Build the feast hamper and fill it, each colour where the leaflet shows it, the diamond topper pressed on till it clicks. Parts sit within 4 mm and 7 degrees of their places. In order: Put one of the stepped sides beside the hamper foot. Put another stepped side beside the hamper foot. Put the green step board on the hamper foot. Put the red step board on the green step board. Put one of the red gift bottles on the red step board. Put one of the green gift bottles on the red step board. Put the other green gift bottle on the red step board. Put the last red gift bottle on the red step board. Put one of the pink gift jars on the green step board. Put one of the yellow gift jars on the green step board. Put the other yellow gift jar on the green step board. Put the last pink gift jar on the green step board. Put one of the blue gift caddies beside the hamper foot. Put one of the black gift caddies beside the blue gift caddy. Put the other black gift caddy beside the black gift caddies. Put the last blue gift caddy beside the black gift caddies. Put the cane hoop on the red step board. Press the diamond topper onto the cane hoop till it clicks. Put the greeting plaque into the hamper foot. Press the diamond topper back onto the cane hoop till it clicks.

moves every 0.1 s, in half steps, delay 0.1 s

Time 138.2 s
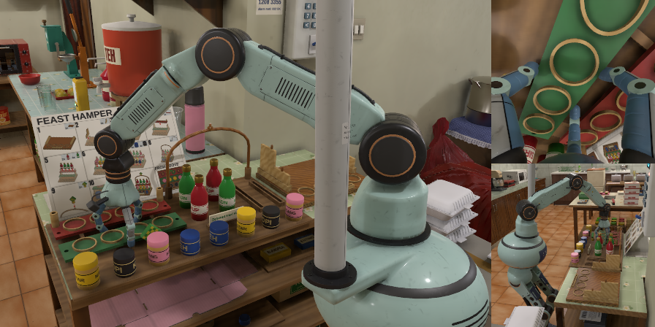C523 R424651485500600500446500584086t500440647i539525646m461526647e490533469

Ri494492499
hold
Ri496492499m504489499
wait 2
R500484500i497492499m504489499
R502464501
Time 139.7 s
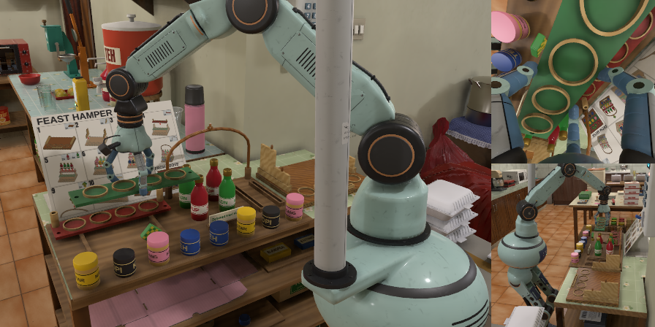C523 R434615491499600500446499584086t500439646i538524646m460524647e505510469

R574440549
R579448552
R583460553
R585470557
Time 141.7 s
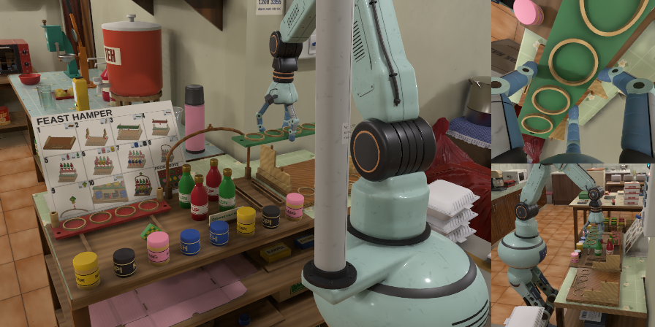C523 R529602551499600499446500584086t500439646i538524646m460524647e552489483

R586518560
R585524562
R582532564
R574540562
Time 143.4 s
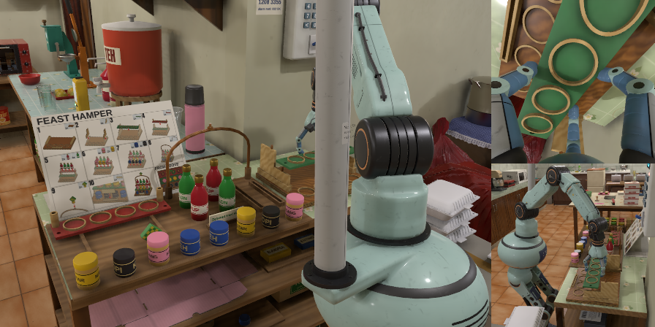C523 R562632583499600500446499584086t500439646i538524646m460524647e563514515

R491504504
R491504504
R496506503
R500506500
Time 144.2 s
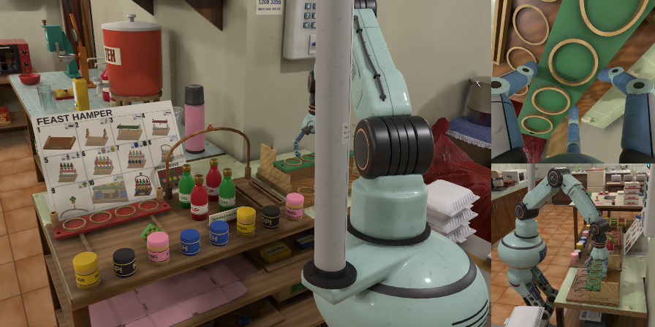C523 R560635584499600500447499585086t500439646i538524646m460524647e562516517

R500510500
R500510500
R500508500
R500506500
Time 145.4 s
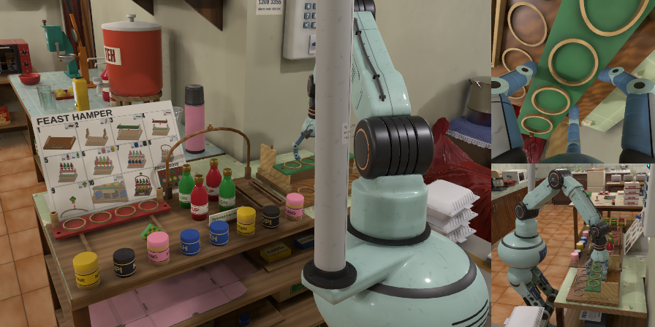C523 R560638584499600500447499585088t500437646i539524646m460525647e562518518

R499500502t500487500i521511500m481510500
Rt500484500i526513500m475513499
R499500502t500491500i519510499m482510499
R499500502t500499500i508504499m492504499
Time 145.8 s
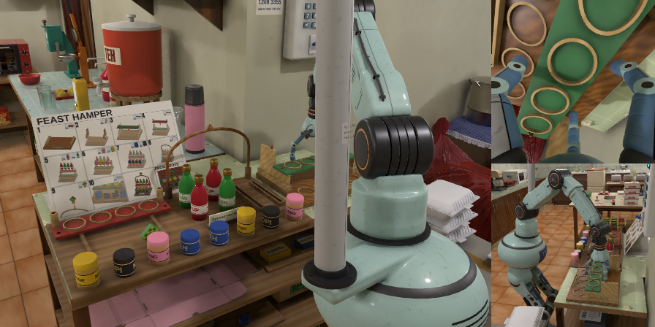C523 R559638584499600500447499585129t500422646i560535647m440535647e562518518

R499498502t500503500
R499486502t500503500
R498468499t500502500
R493446496
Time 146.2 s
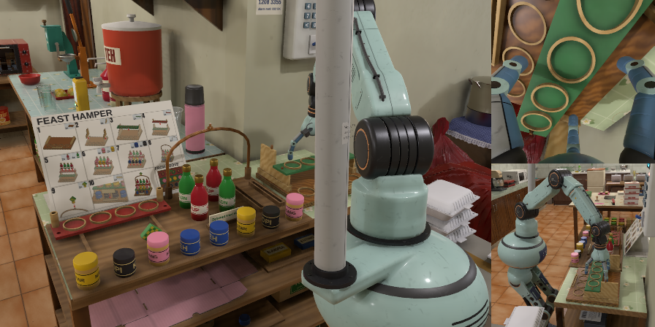C523 R559635585499600500447499585132t500425646i564537646m436537646e561518518

R485430490
R462424478
R438428464
R421446453
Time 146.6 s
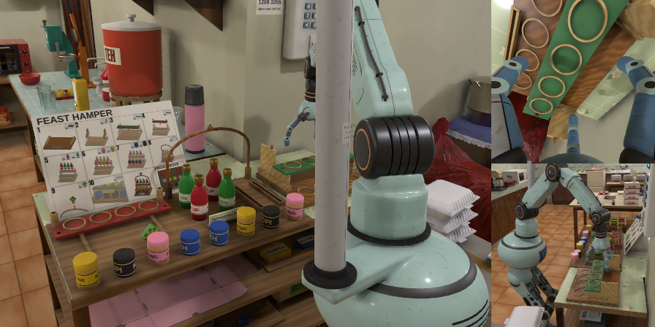C523 R553621581499600501447499585132t500426646i564537646m436537646e560510511

R411464446
R406482443
R405492445
R403498444
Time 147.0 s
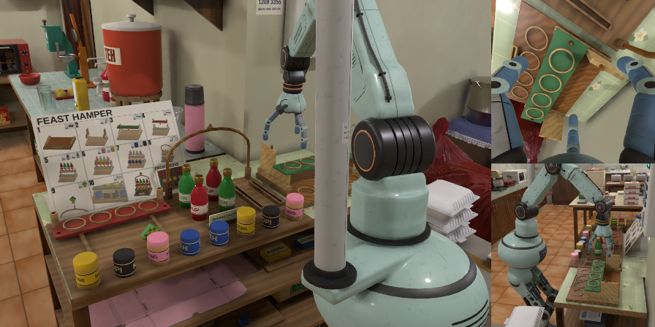C523 R534614570500600501447499585132t500426646i564537646m436537646e552501501

R406500443
R404502442
R406502443
R403500444
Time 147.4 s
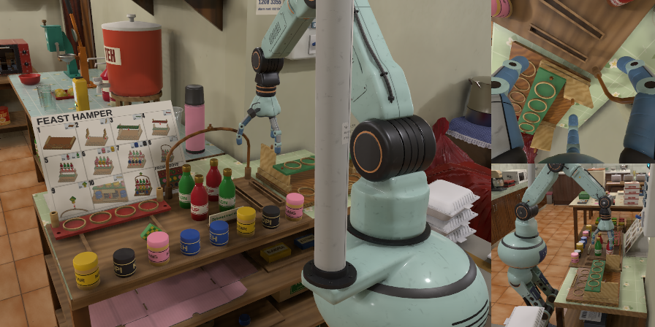C523 R513614557500600501447499585132t500426646i564537646m436537646e544499495

R405500445
R404500442
R406500443
R407500444
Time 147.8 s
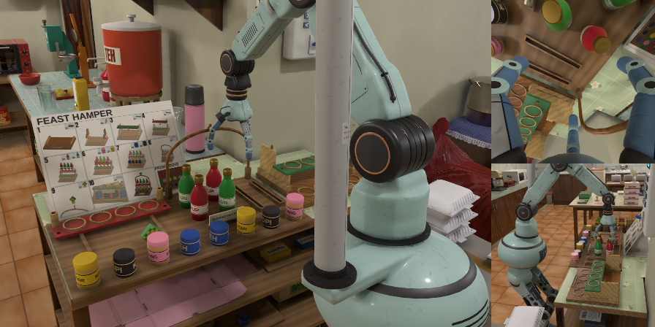C523 R492614545500600501447500585132t500426646i564537646m436537646e535499490

R406502443
R404502442
R404502442
R404500442
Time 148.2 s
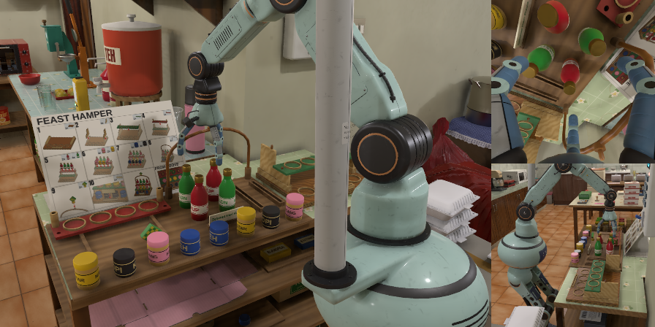C523 R471614533500600501447500585132t500426646i564537646m436537646e526502486

R403500444
R403502444
R405504445
R405508445499498502500
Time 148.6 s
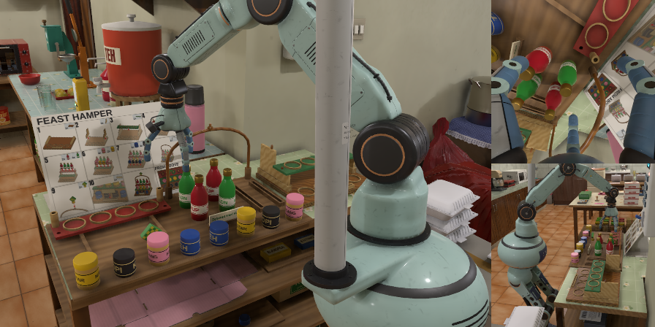C523 R450614520500600501447500585132t500426646i564537646m436537646e515507482

R404512446
R406522452
R404532455500500500500
R409548463
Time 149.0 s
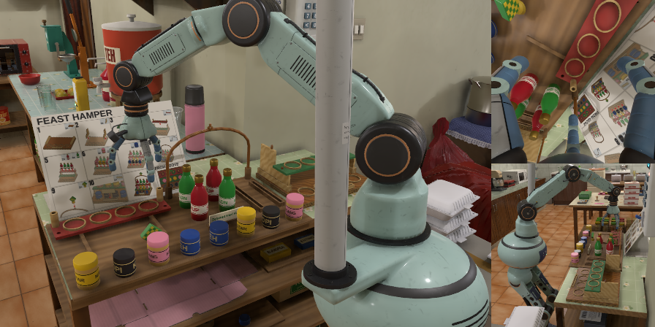C523 R429618509501600500446500584132t500426646i564537646m436537646e503518478

R417562473
R432578488
R450582501
R469568509
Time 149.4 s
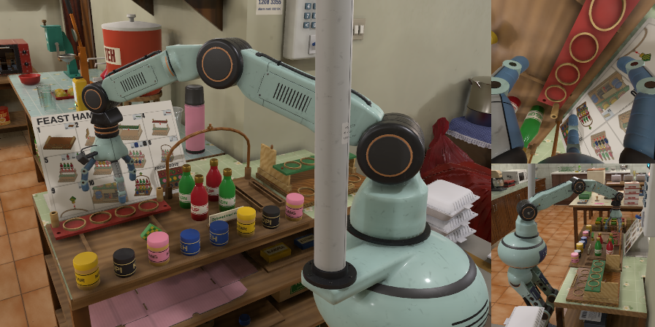C523 R412632505502600500446501584132t500426646i564537646m436537646e490539476

R484546510
R494524508
hold
hold
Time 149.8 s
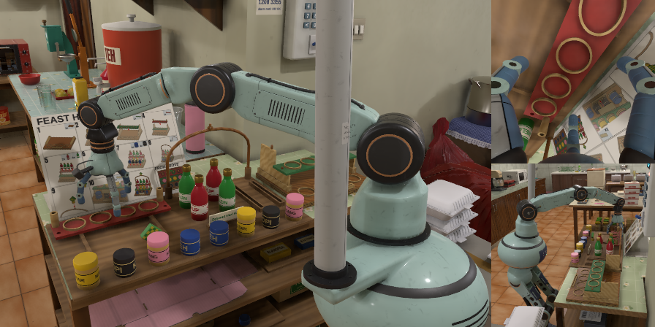C523 R409641506501600500446500584132t500426646i564537646m436537646e486552476

hold
hold
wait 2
R501500503
hold
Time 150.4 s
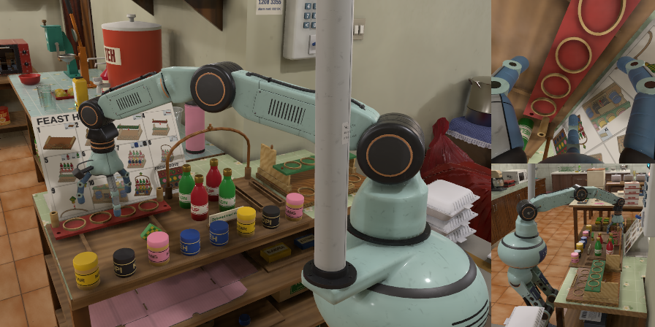C523 R409641506501600500446500584132t500426646i564537646m436537646e486552477

R500500500
hold
R500502500t500506500i494496500m505497500
R503512499t500512500i489493500m511493500
R504524497499500502500t500511500i489493500
R504534497t500508500i489494500m511494500
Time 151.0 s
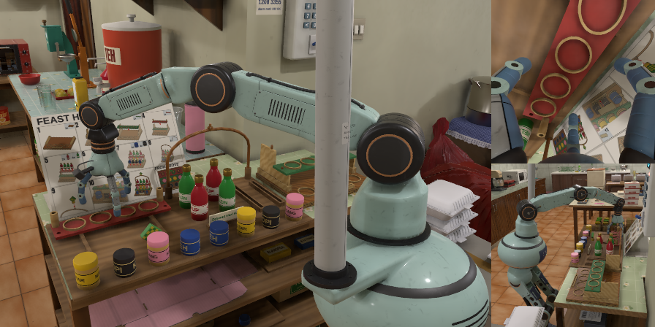C523 R409642506501600500446500584120t500431646i558534646m441534646e486552477

R504538497t500505500i489494500m511494500
R501534498t500504500i489494500m511494500
R500528500t500506500i489494500m511494500
Rt500508500i489493500m510493500
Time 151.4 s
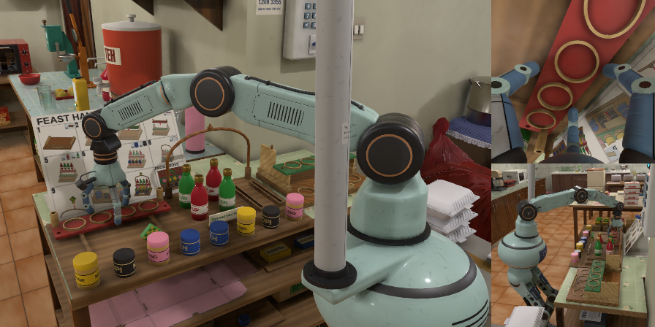C523 R410649506500600500446500584095t500440646i546527646m454527646e486555477

R503510499t500499500i499498500m501498500
Rt500504501i498496500m502496500
Rt500508500i494493499m506493499
Rt500510500m507493499
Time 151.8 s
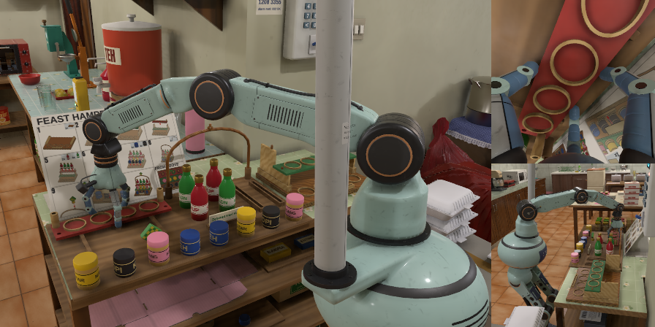C523 R410651506500600500446500584089t500439646i541526646m459526646e486556477

Rt500513500i490491499m509491499
Ri492491499
Rt500512500m507491499
Ri495491499
hold
Ri495490499m505490499
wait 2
R501484498
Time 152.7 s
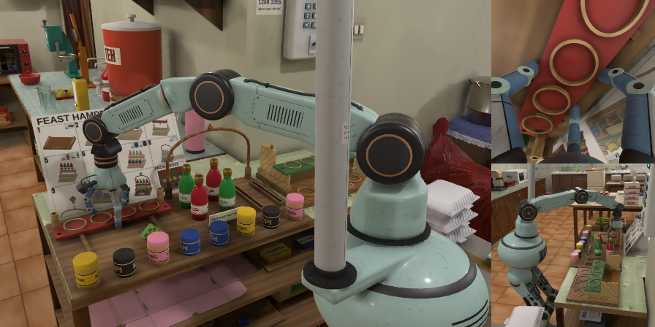C523 R410651506500600500446500584084t500440646i537525646m462525646e486556477

R502464496i496490499m504490499
R506434496
R516412495
R526396498i497490499m503490499
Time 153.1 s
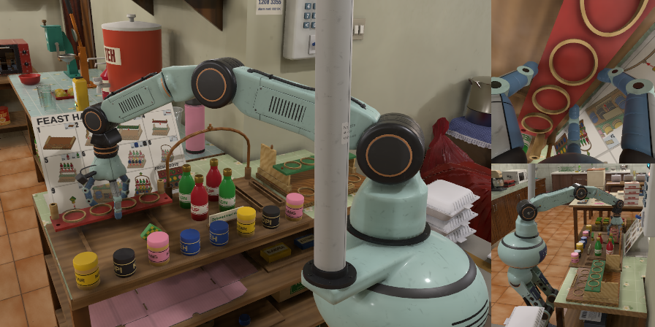C523 R411641505499600500446500584084t500439646i537524646m462524646e487550477

R534396504
R545400514
R555410519
R566418529
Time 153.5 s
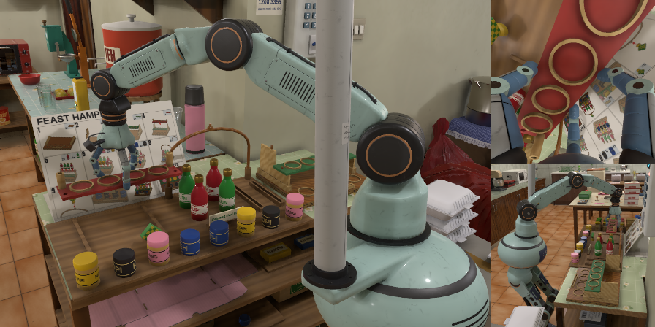C523 R419620507499600500446499584084t500439646i538524646m461524646e494530476

R573428537
R581438544
R585450548
R587462554
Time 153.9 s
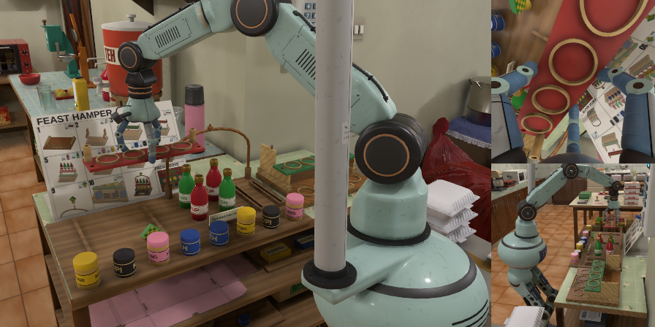C523 R436605515499600500446499584084t500439646i538524646m461524646e507513478

R590472557
R592480558
R590486557
R591492560
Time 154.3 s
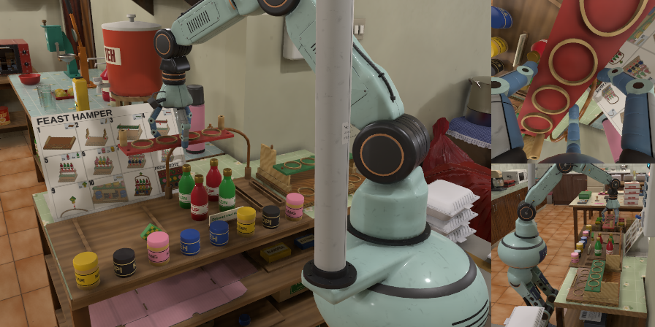C523 R455599527499600500446500584084t500439646i538524646m461524646e520503480

R593496561
R590500562
R588504561
R590508562
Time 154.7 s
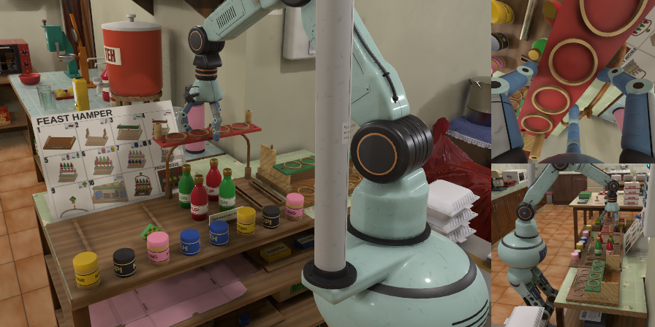C523 R475599540499600500446500584084t500439646i538524646m461524646e530498484

R588510561
R588510561
R590510562
R592510562
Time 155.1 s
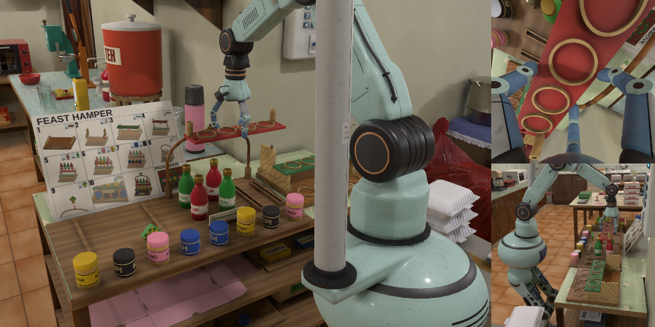C523 R495601553499600500446500584084t500439646i538524646m461524646e537497489

R590510562
R589510563
R587510562
R588510561
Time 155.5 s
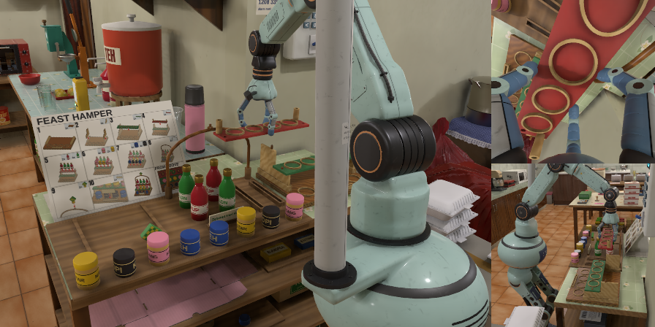C523 R515603567499600499446500584084t500439646i538524646m461524646e544499495

R591510560
R588508561501500498500
R589512563
R584516565
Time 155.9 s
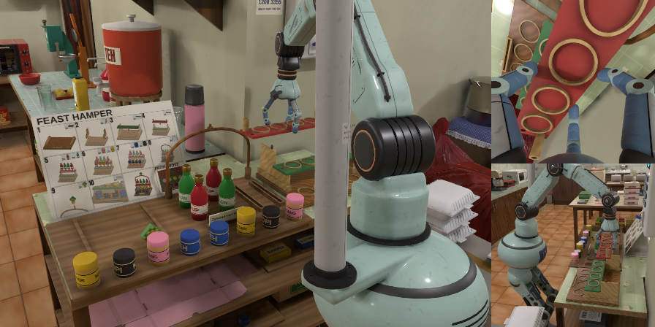C523 R534606580499600499446500584084t500439646i538524646m461524646e551504503

R577524569
R558536570
R537548568
R514544552
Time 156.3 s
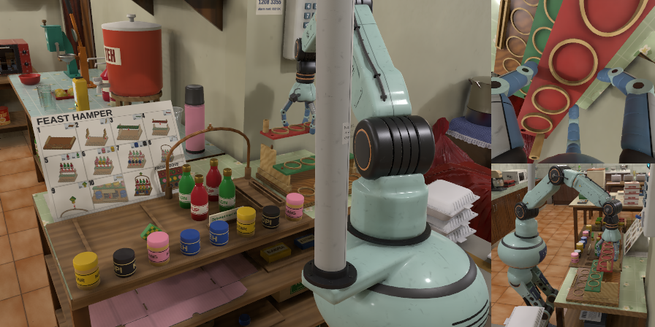C523 R549612595499600499446500584084t500439646i538524646m461524646e558514514

R497532532
R493516514
hold
hold
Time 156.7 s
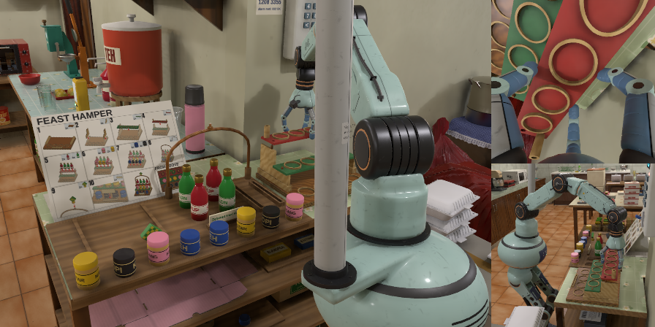C523 R550618601499600499446500584084t500439646i538524646m461524646e558523521

hold
hold
R498502499502500501500
R496506500504500502500
R496508500
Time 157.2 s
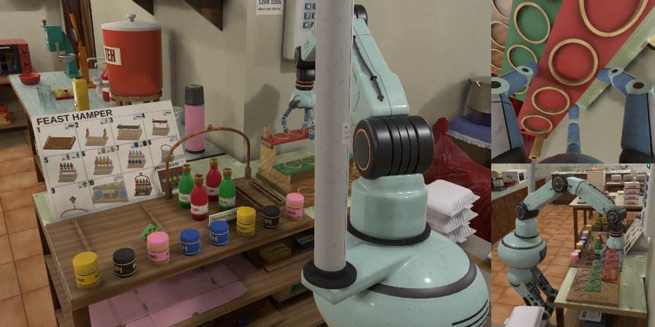C523 R549618601499600500446500584084t500439646i538524646m461524646e558523520

R498508499
R500508500
R500508500
R500510500
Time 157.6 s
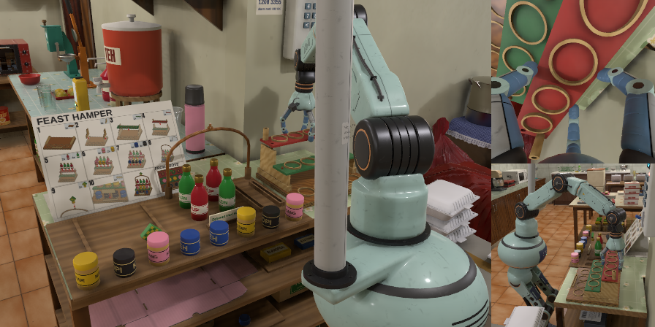C523 R549620601499600501446498584084t500439646i538524646m461524646e558523521

R500510500
R500510500
R501508498
R501506498
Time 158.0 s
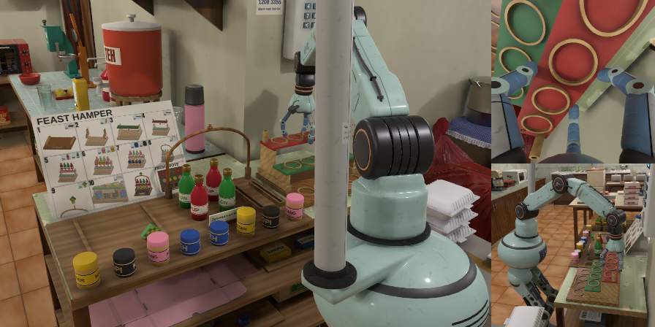C523 R549623601499600501446498584084t500439646i538524646m461524646e558524521

R500504500
hold
hold
Rt500510500i497495499m504494499
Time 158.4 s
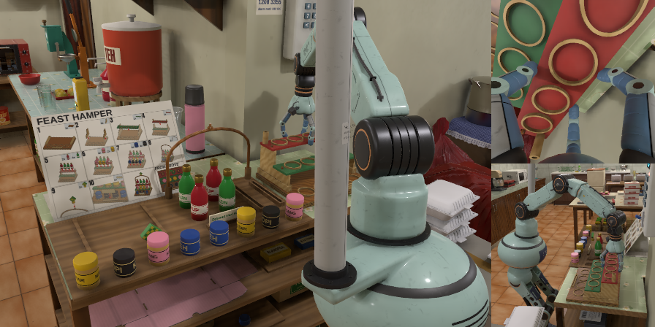C523 R549623601499600501446499584084t500439646i538524646m461524646e558525521

R500500500t500503500i499498500m501498500
Rt500499500i501500500m499500500
R499500502t500497500i503501500m497501500
Rt500495500i505502500m495502500
R499498502t500486500i522511500m479511500
R499498502t500482500i525513500m476512500
R499500502t500491500i519510499m481509499
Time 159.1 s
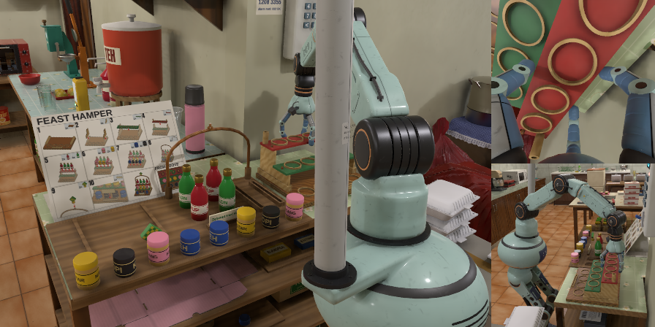C523 R549623601499600501446498584100t500431646i545528647m454528647e558525521

Rt500501500m492504499
R499498502
R499486502t500504500i501500500
R500474500
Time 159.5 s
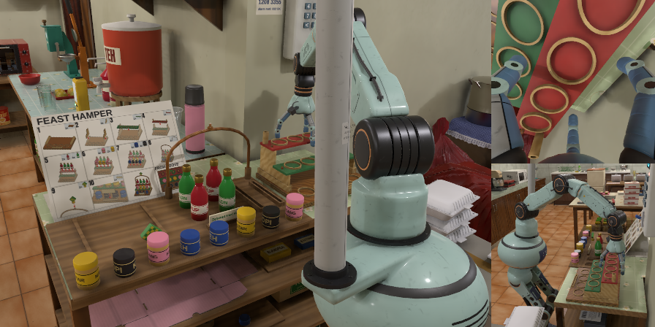C523 R549623601499600501446498584132t500424646i563537646m437537646e558525522

R500468500
R500470500
R500480500
hold
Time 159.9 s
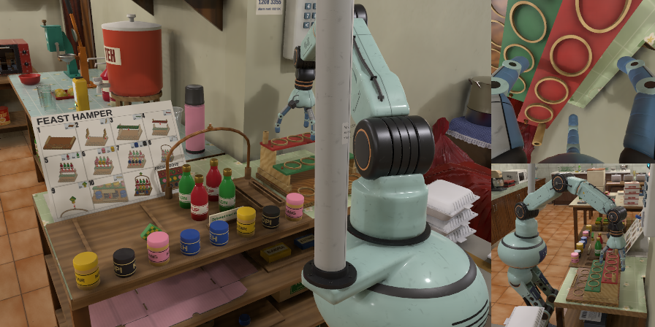C523 R548617601499600501446498584132t500426646i564537646m437537646e558523520

hold
hold
R497484496t500512500i489493500m511494500
R491468491
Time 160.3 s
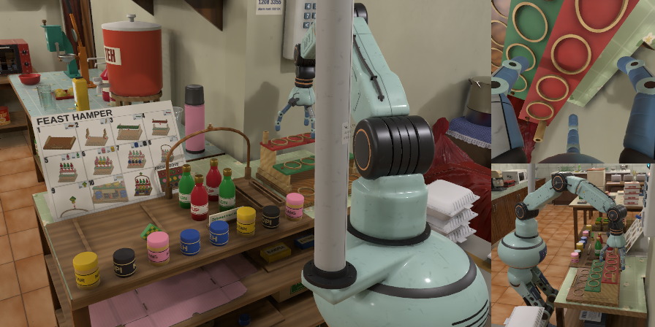C523 R548616601499600501446498584131t500426646i564537646m437537646e558522520

R473458468t500510500i490494500m510494500
R454458445t500505500i489494500m510494500
R440470429t500504500i489494500m510493500
R431488420t500505500i489494500m510494500
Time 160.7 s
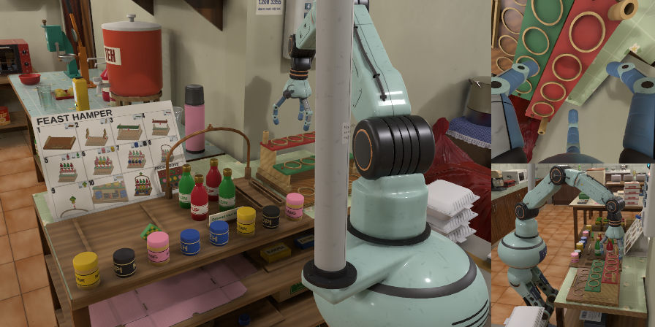C523 R541607593499600502446498584101t500439646i549529646m451529647e556514514

R428498416t500507500i489494500m510494500
R426500415t500509500i490494500m511494500
R427502414t500509500i490494500m510494500
R428502416t500509500i490494500m510494500
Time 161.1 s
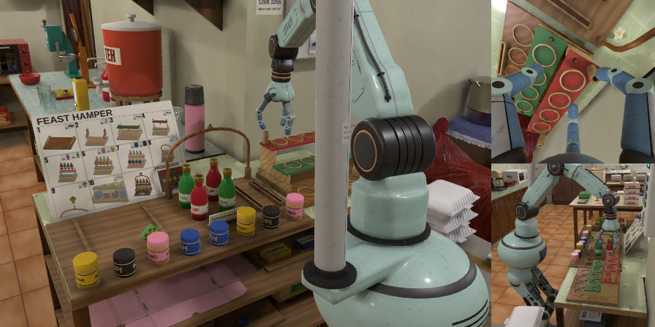C523 R525607575499600502446498584076t500448646i537521647m463521647e549503502

R428502416t500512500i491494500m510494500
R428502416t500512500i496497500m504498500
R428502416497500501500t500512500i496498500m504498500
R428502416t500502500i498499500
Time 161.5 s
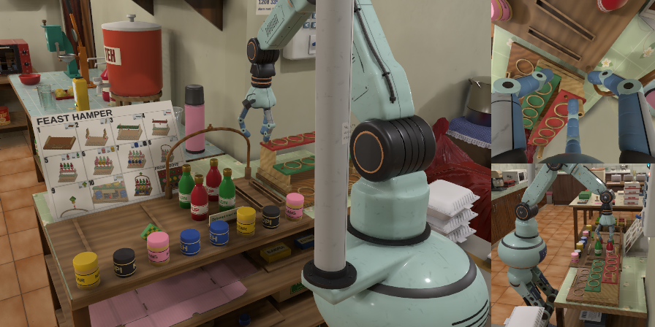C523 R509607556499600502446498584053t500462646i528516647m472516647e544497492

R430500417498500499500t500502499i493496498m508496498
R428500416t500504500i499500500m501499500
R428502416t500504500
R426502415497500501500t500504501
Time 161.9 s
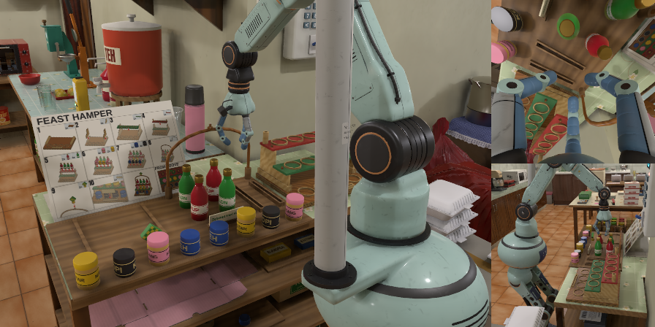C523 R494608538500600501446499584043t500467646i524514646m476514646e539494484

R428502416t500501500i499499500m501500500
R430502417t500504499i494496498m506497498
R432510418t500501500i501500500m499501500
R439518426
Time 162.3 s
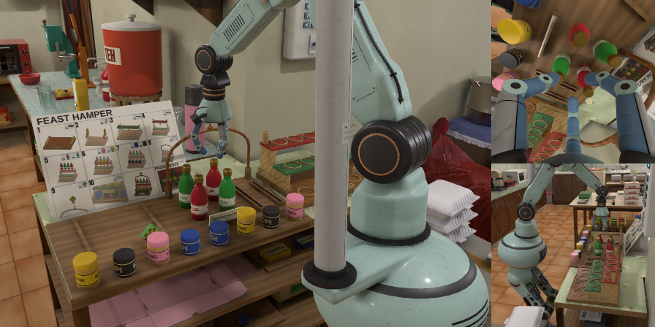C523 R478608520500600501446499584038t500470646i522513646m477513646e533493477

R457524451
R477526475
R491520491
hold
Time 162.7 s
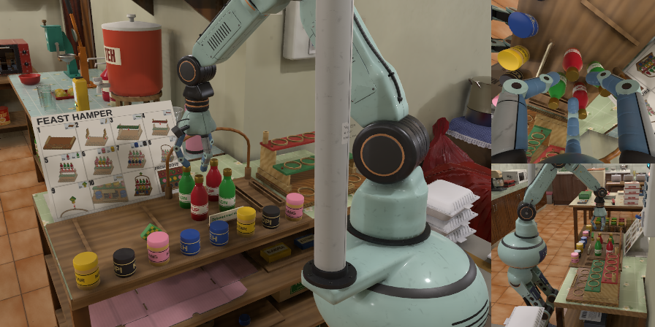C523 R470613511500600501446500584044t500470647i526515646m474515646e527495475

hold
hold
R504512502t500505500i496498500m504498500
R505524503500498500500
